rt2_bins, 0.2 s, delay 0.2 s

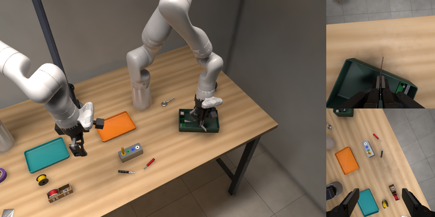R 384 18 266, -7 14 -99, 94 -32 -11, 85. L 319 522 65, 13 -8 -99, -2 -100 8, 1. Camera 1001 47 1067, -61 26 -75, 38 92 0

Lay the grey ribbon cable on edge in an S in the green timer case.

0 128 128 128 128 128 128 0 130 130 128 132 130 157 255
